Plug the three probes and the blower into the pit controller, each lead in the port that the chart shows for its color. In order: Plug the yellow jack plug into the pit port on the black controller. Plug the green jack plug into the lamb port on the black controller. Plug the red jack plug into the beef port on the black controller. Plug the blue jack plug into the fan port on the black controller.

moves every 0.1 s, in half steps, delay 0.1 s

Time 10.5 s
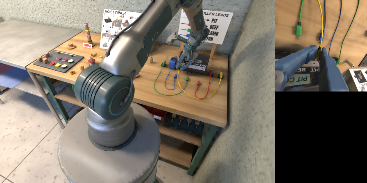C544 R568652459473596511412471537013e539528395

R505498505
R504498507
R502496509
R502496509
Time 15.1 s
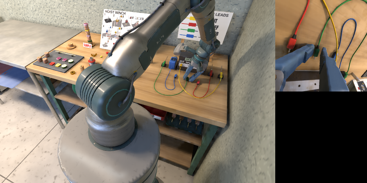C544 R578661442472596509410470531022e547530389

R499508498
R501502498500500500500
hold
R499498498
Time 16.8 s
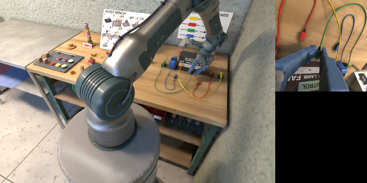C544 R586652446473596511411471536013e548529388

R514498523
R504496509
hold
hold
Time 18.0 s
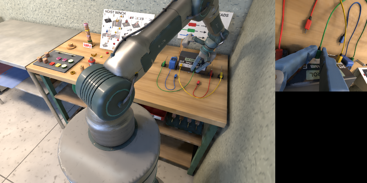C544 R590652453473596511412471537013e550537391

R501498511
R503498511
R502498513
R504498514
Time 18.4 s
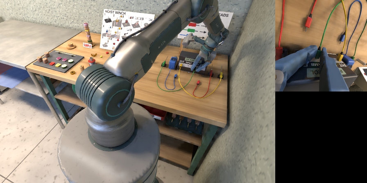C544 R591652455472596511412471537013e550539392

R504498516
R503498511
hold
hold
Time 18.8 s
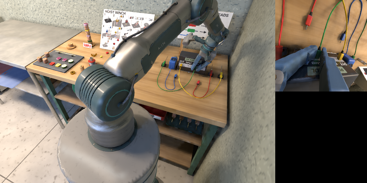C544 R591652456472596510412470537013e550541393

R499498502
R495498495
hold
R495496495
R495496495
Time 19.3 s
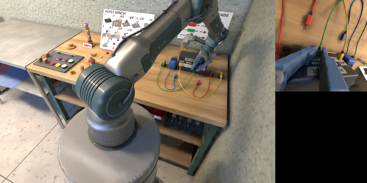C544 R591652456473596511412471537013e550539392

hold
hold
R497496497
hold
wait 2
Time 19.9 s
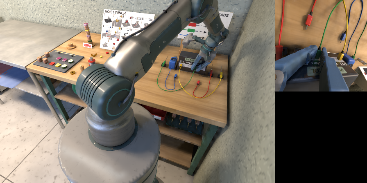C544 R591652456473596511412471536013e550539392

R497496497500500500514
R497496497500500500509
hold
hold
hold
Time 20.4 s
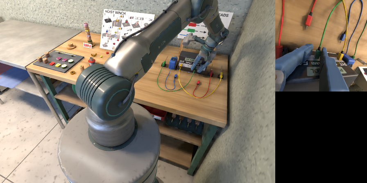C544 R591652455473596511412471536022e550539392

hold
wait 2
R497486495500504500500
R499472489500508500500
R501460473501508498500
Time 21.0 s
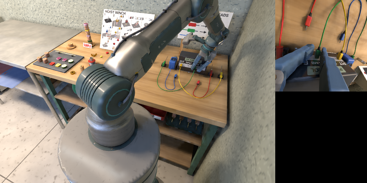C544 R591650455473596512412470538022e550538392

R506458456501508498500
R512470437500508500500
R514486423499508502500
R513504425500508500500
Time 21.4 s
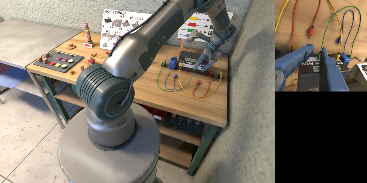C544 R594644445474596514415471543022e550529385

R509514438498508499500
R505520460
R504518478
R499512489
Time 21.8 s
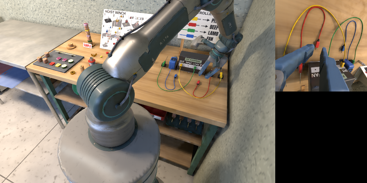C544 R596647433475596514417471547022e552525379

hold
hold
hold
R489506501
R480516505
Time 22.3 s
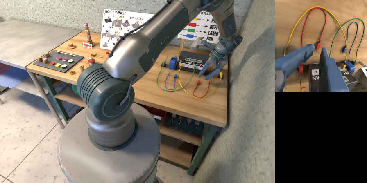C544 R596648433475596514417471547022e553526379

R478532504502498501500
R482540503
R487538501
R494526498
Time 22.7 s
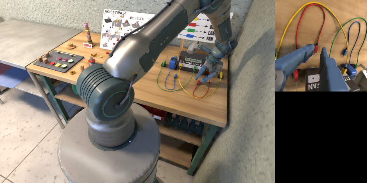C544 R593655434474595514417470546022e553529381

R497522497
R499518498501500498495
R500514500
R501508498
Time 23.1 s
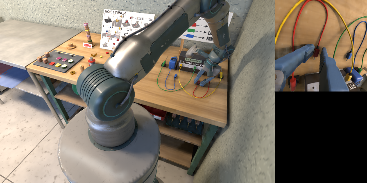C544 R592661434474596514416471546022e554532382

R499504498500500500505
R499500498500500500515
R498498499500500500483
hold
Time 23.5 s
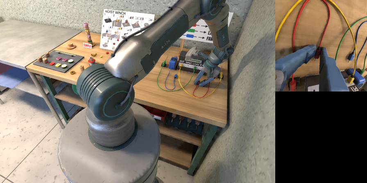C544 R593663433475596514416471546016e555533383

hold
hold
hold
hold
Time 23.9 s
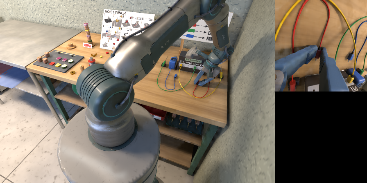C544 R593662434474596514416471546013e555533383

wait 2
R499486498500498500500
R496472499500496500500
R490450506500494500500
R481438515500494500500
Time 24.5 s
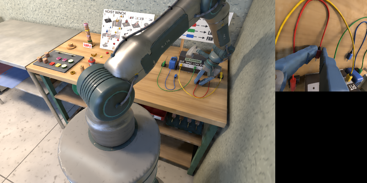C544 R593660434474596514416470545013e554532382

R468434531500494500500
R457442548500494500500
R451464563500494500500
R451488569500494500500
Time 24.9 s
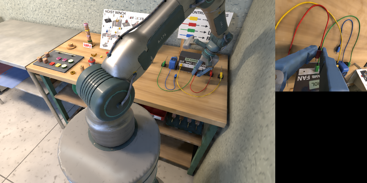C544 R587648440474596513414471541013e548524384

R462514560500494500500
R479524546502494501500
R490524526
R499516512
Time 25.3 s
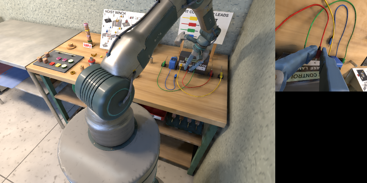C544 R579649453473596511412471537013e544529391

R499506504
hold
hold
hold
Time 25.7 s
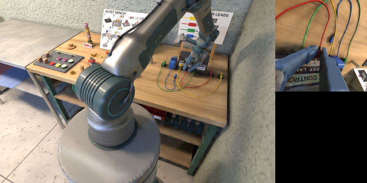C544 R579652455473596512412471537013e544531392

R500496500
R503496503
R505498505
R504498507
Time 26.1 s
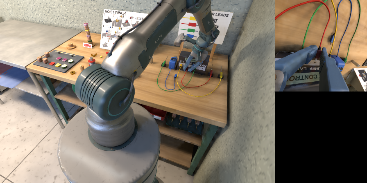C544 R580652456473596512412471537013e544531393

R502498509
R502496509
R502496509
R504496509
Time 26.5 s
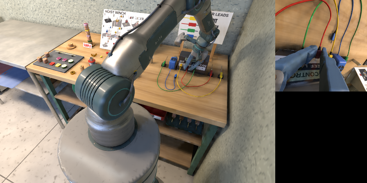C544 R580652458473596511412471537013e545533394

R503496511
R503496511
R505498512
R506498516
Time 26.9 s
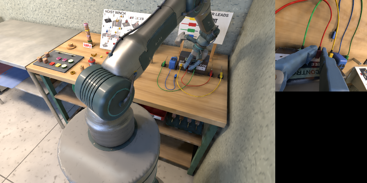C544 R581652459473596511412470537013e545535394

hold
R504496509
hold
hold
R499496502
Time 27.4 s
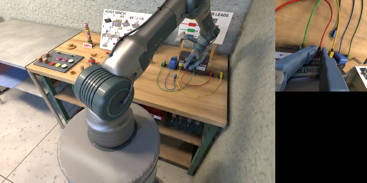C544 R581652460472596511412470537013e545537395

R497496495
R496496493
hold
hold
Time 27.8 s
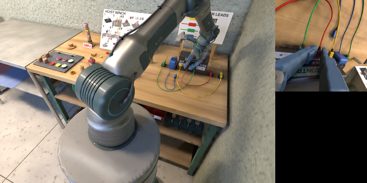C544 R581652460473596512412471537013e545535395

R497496497
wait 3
R497496497500500500514
R497496495500500500509
hold
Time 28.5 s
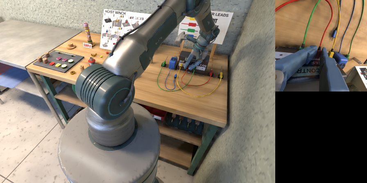C544 R581652460473596512412471537013e545535395

hold
R501498498
hold
hold
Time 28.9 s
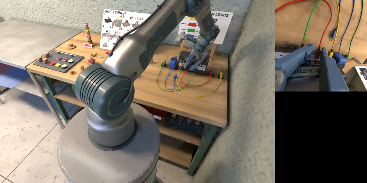C544 R581651460473596512412471537021e545535394

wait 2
R497488497
R491476495
R478462496
R459458499
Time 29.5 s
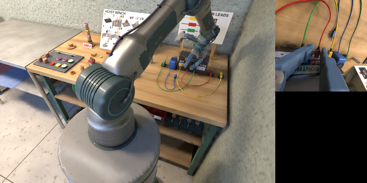C544 R581650459473596512412471537022e544533394

R438470499
R425486500
R430504499
R442514500
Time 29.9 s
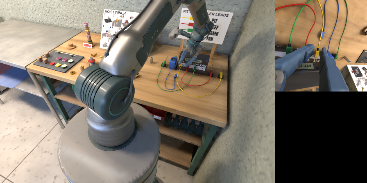C544 R569644459473596512412471537022e537524393

R461520499
R477516500
R488510497
hold
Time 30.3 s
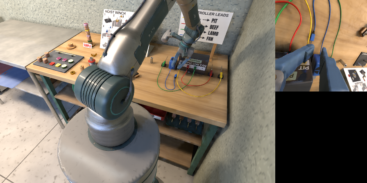C544 R560648459473596512412471537022e534522395

hold
hold
R489498487
R481502472
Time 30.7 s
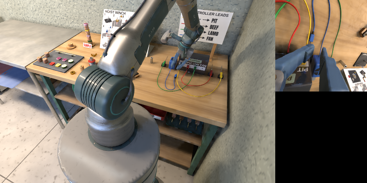C544 R560649459473596512412471537022e534522395

R476516466500502500500
R479532471
R488534484
R498526491
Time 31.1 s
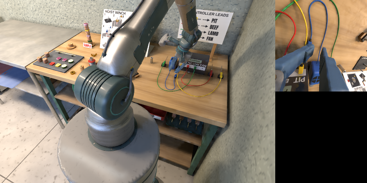C544 R556652453473596512412470538022e534521394

R516514488
R530506482
R525516486
R508532494500500500495
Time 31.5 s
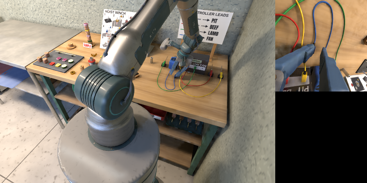C544 R559657451473596512412470538022e537523394

R498530499
R498514499
R501502498
hold
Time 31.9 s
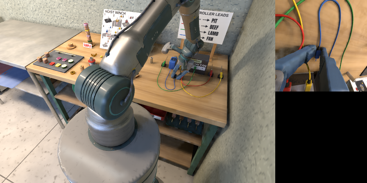C544 R561662450473595511412470538017e539528395

hold
R499498498501500498484
hold
hold
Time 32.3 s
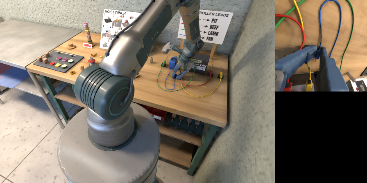C544 R561663450473596512412471538014e539527395

R498498499
hold
hold
R499482498500500500500
R501464498
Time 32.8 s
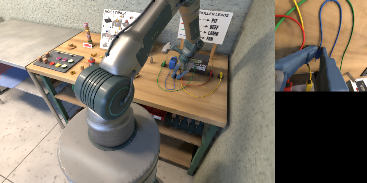C544 R561663450473596512412471538013e539528395

R509442496
R520428495
R544420492
R567424490
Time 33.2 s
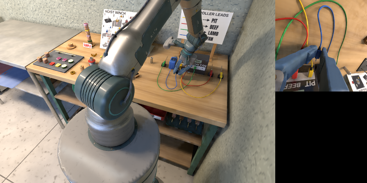C544 R564652450474596512412471538013e537521391

R589444488
R597468488500498500500
R601500487
R595524488
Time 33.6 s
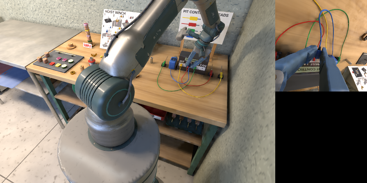C544 R582640448473596512412470537013e543522386

R573544492
R545548496
R519540499
R504524499
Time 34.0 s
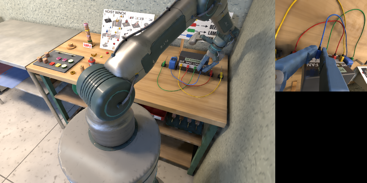C544 R598648446472595511412470537013e553536387

R498510499
R498502499
hold
hold
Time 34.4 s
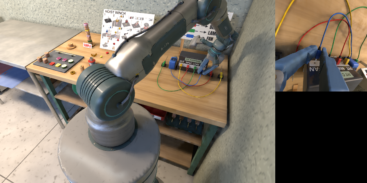C544 R599652447473596512412471537013e554539387

hold
R499496502
R503496505
R502498507
R502498509
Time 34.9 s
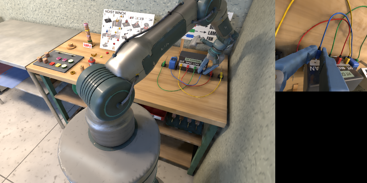C544 R600652447473596512412471537013e555540387

R502498509
R502496509
R502496509
R504496509
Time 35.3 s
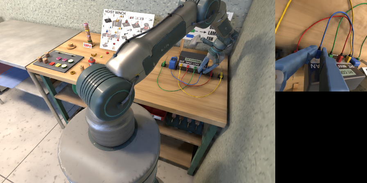C544 R601652449473596511412471537013e555542388

R503496511
R503496511
R504496514
R504496516
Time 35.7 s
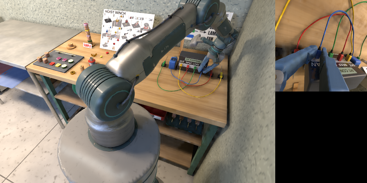C544 R601652451473596511412471537013e555544389

R503496511
hold
hold
R499496502
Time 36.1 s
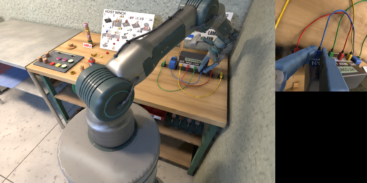C544 R602652451473596511412471537013e555546390

R495496495
R496496493
hold
hold
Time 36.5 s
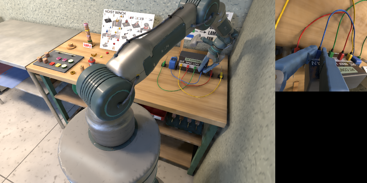C544 R602652451473596512412471537013e555544389

R495496495500498500514
R495496495498498499509
hold
R495496495500500500500
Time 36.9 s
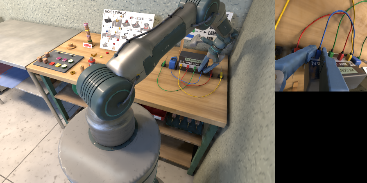C544 R601652451473596511411471536022e555544389

hold
hold
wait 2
R499480498
R497462497502502499500
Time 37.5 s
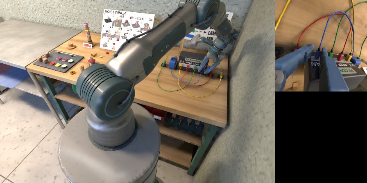C544 R601652451473596511411471536022e555543389

R495452495514506494500
R494452492526508489517
R495446488533510486500
R494440486533512486534
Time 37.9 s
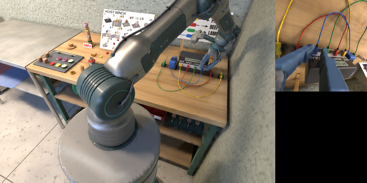C544 R601644450478595521412471536022e552531384

R492438483533512486500
R490438483531510486522
R490440478531510486500
R490440476533510486520
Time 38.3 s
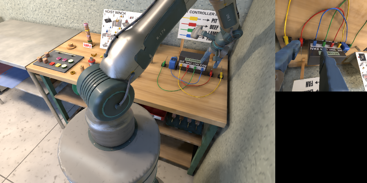C544 R600631447490588546412471537070e546513373

R489442474533512486500
R489444474533512486500
R488450476533510486500
R491458479531510486500
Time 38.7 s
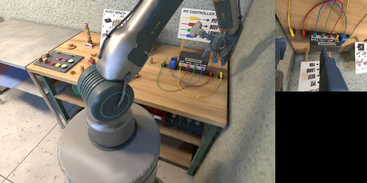C544 R598619442503575566412471537090e540502363

R494470484519506491500
R494482490
R497490495
hold
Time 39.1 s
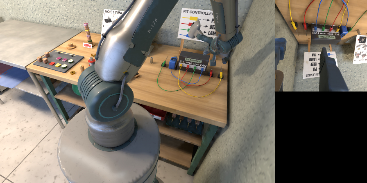C544 R597613438511564576412471537090e537498359

hold
hold
hold
hold
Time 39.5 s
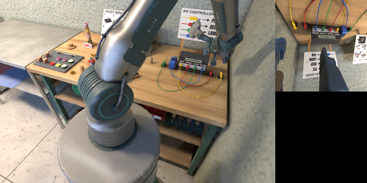C544 R597613438510564576412471537090e537497358

hold
hold
hold
hold
